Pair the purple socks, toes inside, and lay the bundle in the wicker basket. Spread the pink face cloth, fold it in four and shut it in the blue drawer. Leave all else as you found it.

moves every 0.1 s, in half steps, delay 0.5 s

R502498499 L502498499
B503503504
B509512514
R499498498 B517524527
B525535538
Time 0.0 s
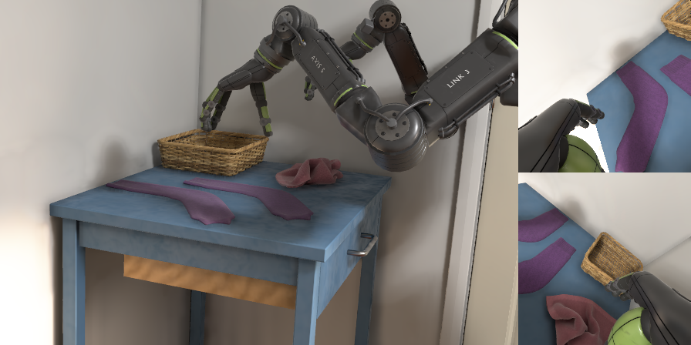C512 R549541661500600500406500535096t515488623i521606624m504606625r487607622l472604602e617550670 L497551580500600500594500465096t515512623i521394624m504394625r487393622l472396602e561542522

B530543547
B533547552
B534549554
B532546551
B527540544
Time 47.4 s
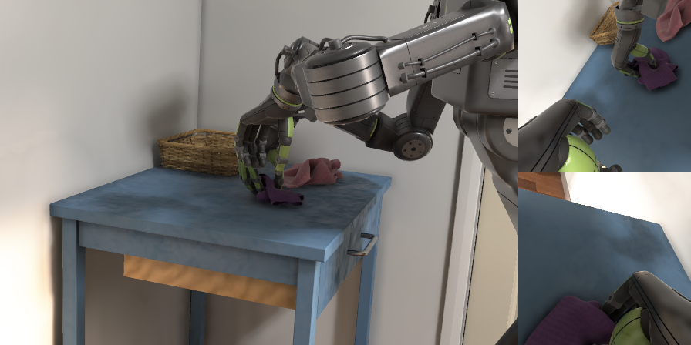C512 R510590617513599506411514456018t515515624i521547624m504548625r487549622l472551609e594559643 L512564561500600500558501419043t515482624i521425625m504424625r488424622l473422609e531517464

Rt505547479i497479488m502488493
Rt506549476i496477486m502487492
R500496500t506549476i496477487
R498484504500502502500
R497470508500506502500
R496448517500508500500t506548475
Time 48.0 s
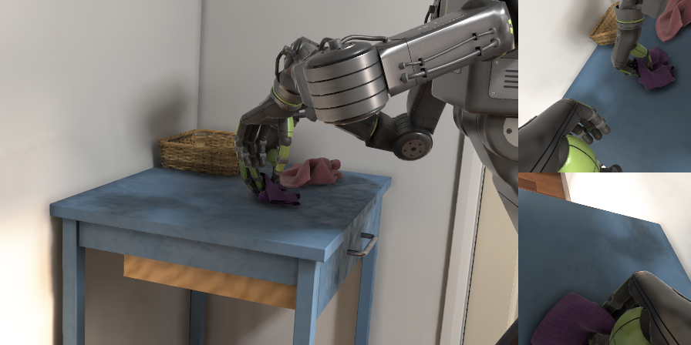C512 R510590617513599506411514456007t515525624i522546624m503547626r487548622l472550609e594559643 L512564561500600500558501419043t515482624i521425625m504424625r488424622l473422609e531517464

R495428525500510500500
R492420533500514502500
R489422542500520502500
R482428554500526500500
R477432567500530500500
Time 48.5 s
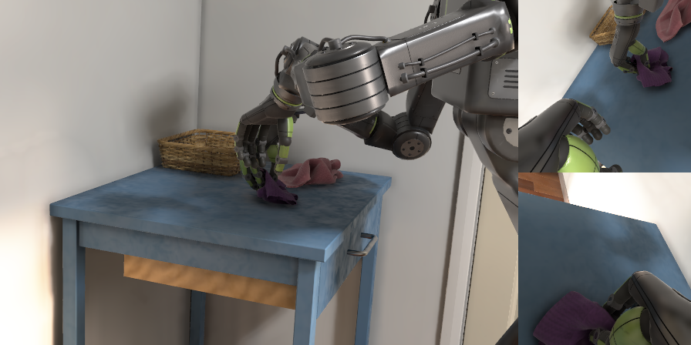C512 R509586618513599506410514459005t516528624i521548625m504548626r487548622l472549609e592558645 L512564561500600500558500419043t515482624i521425625m504424625r488424622l473422609e531517464

R476436575500534500500
R477436577500536502500
R477442577500536502500
R475450581500538502500e465472514
R472466586502540502500
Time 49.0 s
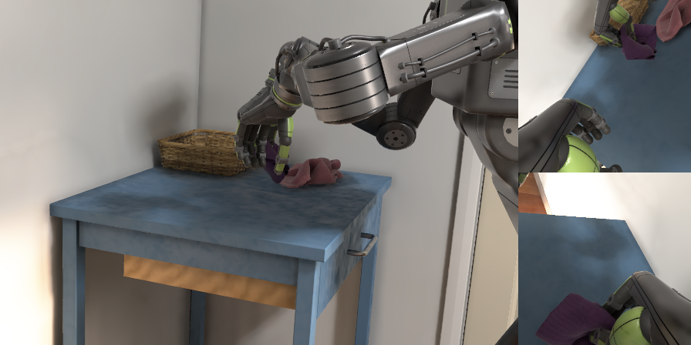C512 R505566630513599503404513476005t515528624i521548625m504548626r487548622l472549609e584552651 L512564561500600500558501419043t515482624i521425625m504424625r488424622l473422609e531517464

R470482590502542502500
R468494594500544502500
R468500594502544502500
R469502596502544502500
R468502594502544502500
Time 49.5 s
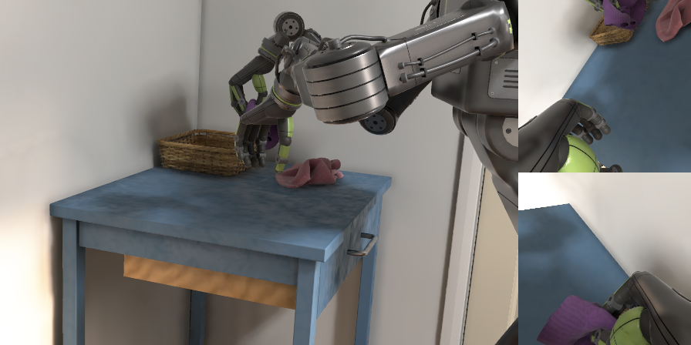C512 R498551653511599498401511510005t514528624i521547625m504549626r487548622l472549609e575544656 L512564561500600500558500419043t515482624i521425625m504424625r488424622l473422609e531517464

R468502592502544502500t509547476
R470500586504542502500
R477500567504532502500
R487500542504520502500
R496498519502510502500
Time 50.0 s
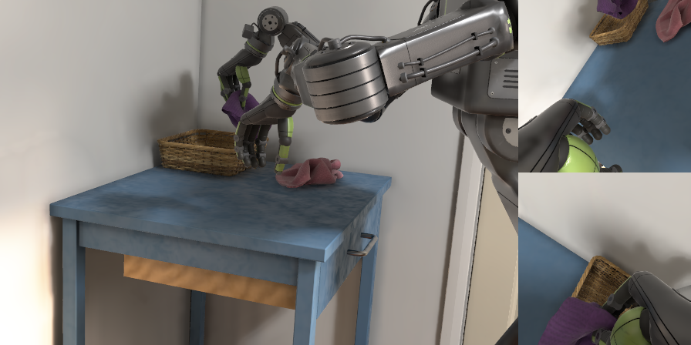C512 R489550680508599494414510549005t512528624i521547625m504549626r487548622l472549609e569538658 L512564561500600500558500419043t515482624i521425625m504424625r488424622l473422609e531517464

hold
R502496498
hold
hold
hold
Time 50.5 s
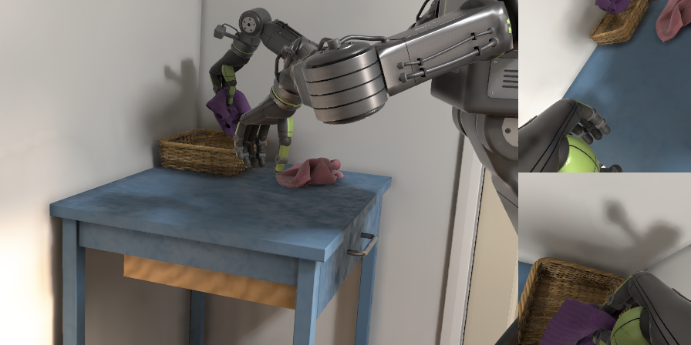C512 R483551698506600493432509572005t511529624i521547625m504550627r487549622l472549609e562531659 L512564561500600500558500419043t515482624i521425625m504424625r488424622l473422609e531517464

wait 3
R496516502502500502500
R489536509506500503500
R484562516509500505500
R480578518509500507500
R483584514507500505500
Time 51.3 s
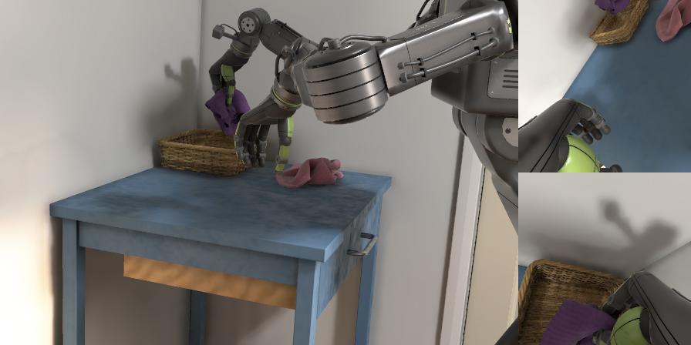C512 R483551698505600494432508573005t511529624i521547625m504550627r487549622l472549609e562531659 L512564561500600500558500419043t515482624i521425625m504424625r488424622l473422609e531517464

R489578509
R491570507
R491564509500500502500t509546477
R489550513t507535486i498489494m500495495r500506500l498507502
R487538514t504509498i500514502m500514499r499517501l498519502
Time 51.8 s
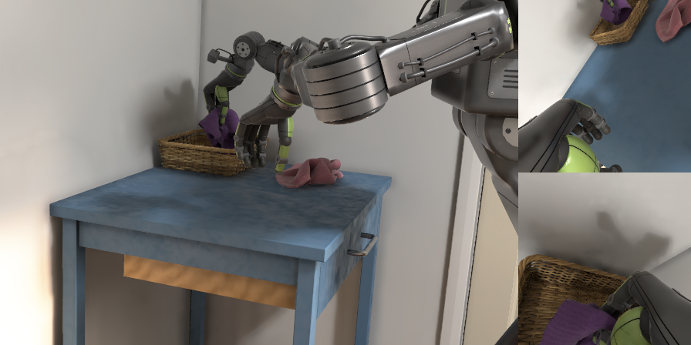C512 R478569703501600500431501573005t511529624i521547625m504550627r487549622l472549609e563536656 L512564561500600500558500419043t515482624i521425625m504424625r488424622l473422609e531517464

R491522507t504487501i501530502m500523500r500526500l500526501
R498506502t504479501i503527499m501524498r501520499
R502500500t503477500i502521497m500517498r502510498l501511499
Rt502483499i500507498m500508499r501507499l502508499
Rt501489499
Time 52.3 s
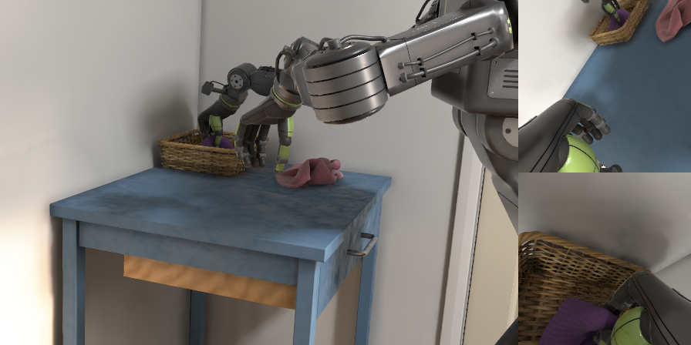C512 R475586707500600500431501573007t511532623i519553626m503555627r486556623l470557611e559535653 L512564561500600500558500419043t515482624i521425625m504424625r488424622l473422609e531517464

Ri499498501
Rt500497500
Rt500499500
Rt500501501
Rt500502501
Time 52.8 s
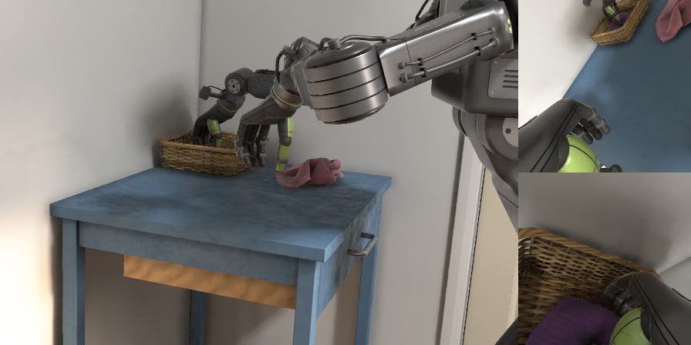C512 R474587707500600500431500573056t516509623i521581625m504580625r488578622l472581610e558534653 L512564561500600500558500419043t515482624i521425625m504424625r488424622l473422609e531517464

Rt500503501
Rt500503501
R502496498t499503501
R500486498t499504500
R500474500502500502500
R500452504t500504500
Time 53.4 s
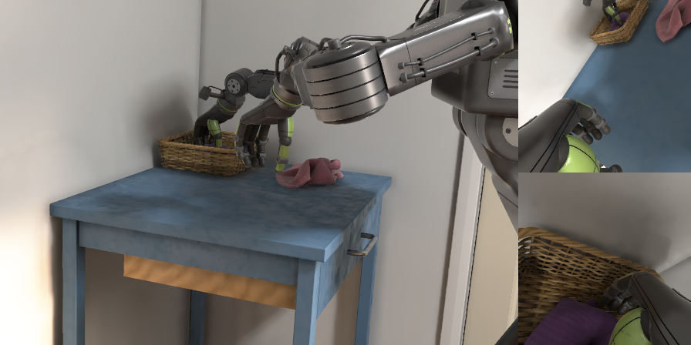C512 R474587707501600500431500573054t516510624i521579625m504580625r488579622l473582610e558534653 L512564561500600500558500419043t515482624i521425625m504424625r488424622l473422609e531517464

R500434502t500497500i500505500m500505500r500505500l500505499
R504420496500498500500t500495500
R515418486500494500500
R539434473500480500500m500501500r500502500
R562458459500466500500
R581482449500454500500
